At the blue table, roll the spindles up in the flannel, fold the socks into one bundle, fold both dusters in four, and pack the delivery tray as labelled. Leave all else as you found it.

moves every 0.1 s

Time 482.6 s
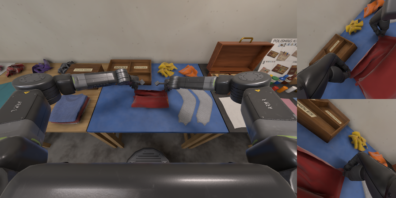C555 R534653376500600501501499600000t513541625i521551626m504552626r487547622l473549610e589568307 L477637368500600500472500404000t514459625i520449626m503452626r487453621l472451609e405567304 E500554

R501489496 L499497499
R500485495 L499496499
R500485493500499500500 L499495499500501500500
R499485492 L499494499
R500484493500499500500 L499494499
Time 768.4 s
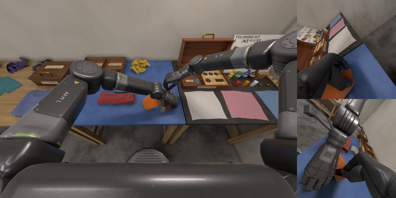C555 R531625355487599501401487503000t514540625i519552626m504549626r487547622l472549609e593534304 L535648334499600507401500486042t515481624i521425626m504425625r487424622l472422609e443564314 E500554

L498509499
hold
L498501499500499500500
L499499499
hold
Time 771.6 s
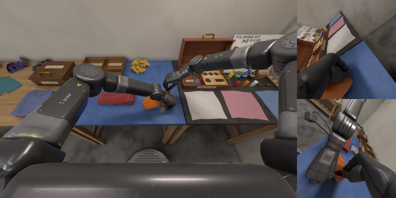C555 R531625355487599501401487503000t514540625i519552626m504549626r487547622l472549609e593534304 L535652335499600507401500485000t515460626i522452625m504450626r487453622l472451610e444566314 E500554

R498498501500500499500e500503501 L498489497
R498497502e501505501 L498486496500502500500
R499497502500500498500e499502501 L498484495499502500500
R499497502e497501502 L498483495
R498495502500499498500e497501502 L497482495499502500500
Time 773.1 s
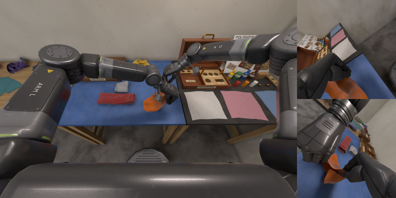C555 R530615361495600500400495499000t513540625i519552626m504549626r487547622l472549609e591533305 L530621328500600501400500496000t515458626i522452625m503451627r487453622l472451610e432550315 E500554

hold
hold
hold
hold
hold
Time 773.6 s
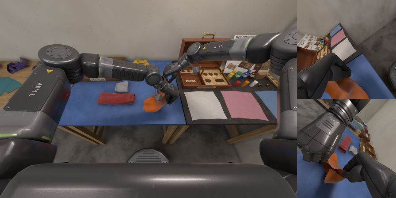C555 R530615360495600500400495499000t513540625i519552626m504549626r487547622l472549609e591533305 L530621328500600500400500496000t515458626i522452625m503451627r487453622l472451610e432550315 E500554

hold
hold
hold
hold
hold
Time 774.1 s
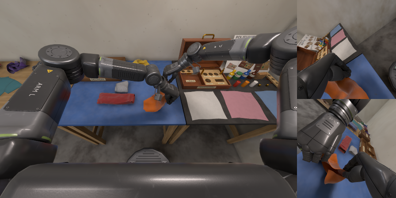C555 R530615360495600500400495499000t513540625i519552626m504549626r487547622l472549609e591533305 L530622327500600500400500496000t515458626i522452625m503451627r487453622l472451610e432550315 E500554

R501489502e504503499 L501488500500501500500e501493501
R503480504e507502497 L504478502e502489501
R505477505e506501497 L506473504500501500500e504489500
R506478506e504501498 L506474505500502500500e505491501
R507479507 L506475505
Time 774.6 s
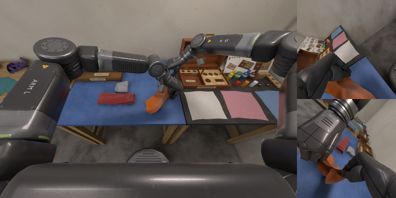C555 R533606364495600500400495499000t513540625i519552626m504549626r487547622l472549609e594533304 L533611330500600500400500498000t515458626i522452625m503450627r487453622l472451610e434545315 E500554

R507479507 L507476505500501500500
R507479507 L508478506500501500500
R507480507 L508478506500501500500
R508481508 L509478506
R509482508 L509480506
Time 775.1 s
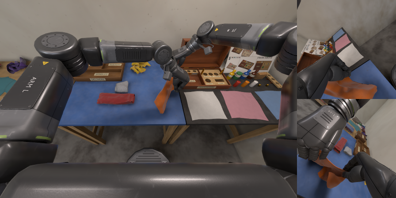C555 R537596368495600500400495499000t513540625i519552626m504549626r487547622l472549609e594531303 L538599333500600500400500500000t515458626i522452625m503450627r487453622l472451610e438542315 E500554

R510482509 L510481507
R511482509 L511481508
R512483510 L512482508e516493499
R513484510 L513482508
R513485510 L514483509
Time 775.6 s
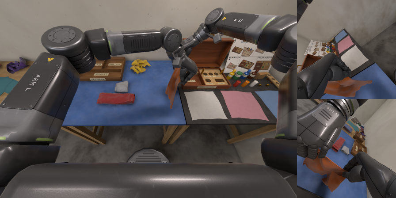C555 R544587374495600500400495499000t513540625i519552626m504549626r487547622l472549609e591530304 L544590338500600500400500500000t515458626i522452625m503450627r487453622l472451610e446538314 E500554

R513485510 L513485509
R507491506 L507491505
hold
hold
hold
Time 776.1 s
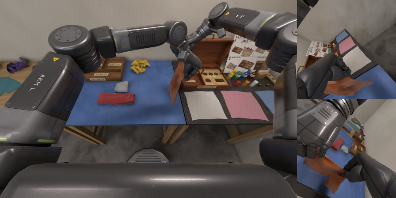C555 R547584376495600500400495499000t514540625i519552626m504549626r487547622l472549609e589531306 L547587340500600500400500500000t515458626i522452625m503450627r487453622l472451610e451538314 E500554

hold
hold
hold
hold
hold
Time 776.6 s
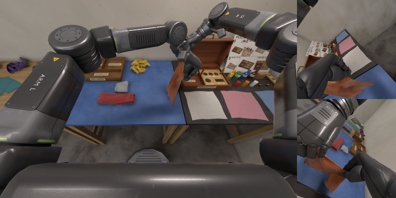C555 R547584376495600500400495499000t514540625i519552626m504549626r487547622l472549609e589531306 L547587340500600500400500500000t515458626i522452625m503450627r487453622l472451610e451538314 E500554

R499498499
hold
hold
hold
R499499498
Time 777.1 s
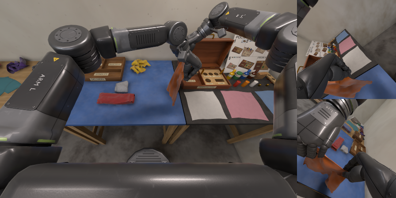C555 R547584377495600500400495499000t514540625i519552626m504549626r487547622l472549609e589531306 L547587340500600500400500500000t515458626i522452625m503450627r487453622l472451610e451538314 E500554

hold
hold
hold
hold
hold
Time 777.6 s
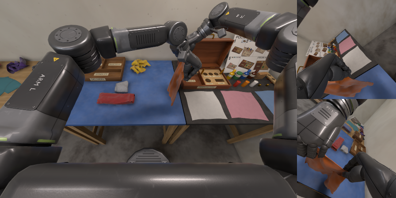C555 R547584376495600500400495499000t514540625i519552626m504549626r487547622l472549609e589531306 L547587340500600500400500500000t515458626i522452625m503450627r487453622l472451610e451538314 E500554

hold
hold
hold
hold
hold
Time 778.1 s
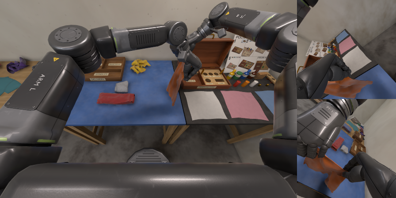C555 R547584376495600500400495499000t514540625i519552626m504549626r487547622l472549609e589531306 L547587340500600500400500500000t515458626i522452625m503450627r487453622l472451610e451538314 E500554

hold
hold
hold
hold
hold
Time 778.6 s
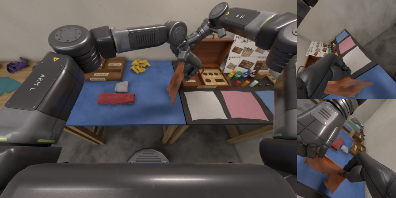C555 R547584376495600500400495499000t514540625i519552626m504549626r487547622l472549609e589531306 L547587340500600500400500500000t515458626i522452625m503450627r487453622l472451610e451538314 E500554

hold
hold
hold
hold
hold
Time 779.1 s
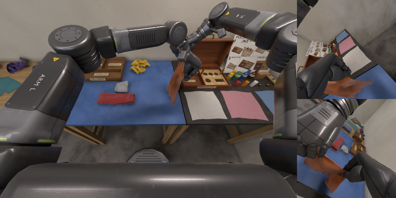C555 R547584376495600500400495499000t514540625i519552626m504549626r487547622l472549609e589531306 L547587340500600500400500500000t515458626i522452625m503450627r487453622l472451610e451538314 E500554

hold
hold
hold
hold
hold
R496505498501500499500 L497507498
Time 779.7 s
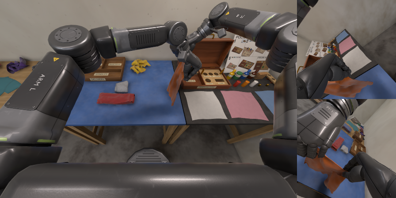C555 R547584377495600500400495499000t514540625i519552626m504549626r487547622l472549609e589531306 L547587340500600500400500500000t515458626i522452625m503450627r487453622l472451610e451538314 E500554

R493511497501501497500 L494517498
R492514496500501496500 L491521497
R490513497500500497500 L490518497
R488514496 L488516496501500499500e488505501
R487515495501500499500 L487515495501500498500
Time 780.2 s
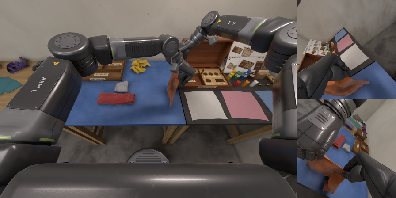C555 R543592375499600500400499500000t514540625i519552626m504549626r487547622l472549609e589532306 L543597339500600500400500500000t515458626i522452625m503450627r487453622l472451610e446542315 E500554

R486515495 L485513495500500497500
R485514495 L484513495
R483515495 L483513495500500498500
R482515494 L482513494500500497500
R482516494 L482513494
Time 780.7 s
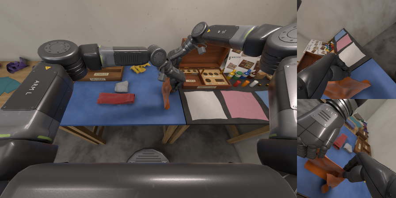C555 R534601373500600501400500500000t514540625i519552626m504549626r487547622l472549609e587534307 L535605337506600500400506500000t515458626i522452625m503450627r487453622l472451610e436547315 E500554

R482516494 L482515494500500498500
R482517495 L482516495500500498500
R481517494 L481516494e482510497
R481518494 L480516494500500498500e481508496
R481518494 L480517494e480509495
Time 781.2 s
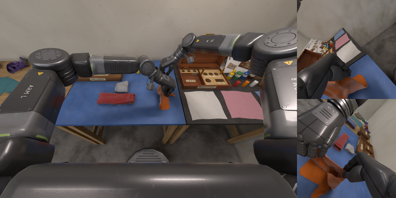C555 R525611371500600501400500500000t514540625i519552626m504549626r487547622l472549609e584538309 L525614334509600500400509500000t515458626i522452625m503451627r487453622l472451610e426552313 E500554

R481518494 L480517494500500498500e482511495
R481518494 L481517494
R481518494 L481517495500500498500
R481519494 L481518494
R482518494 L481518494500500498500
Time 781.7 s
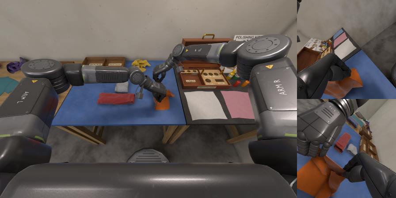C555 R515622368500600501400500500000t514540625i519552626m504549626r487547622l472549609e579543312 L515624332512599500401512500000t515458626i522452625m503451627r487453622l472451610e416558310 E500554

R482518494 L482517494
R482519494 L482517494500500498500
R482520494 L482518494
R482519494 L482518494500500498500
R482519494 L481519494e485511490
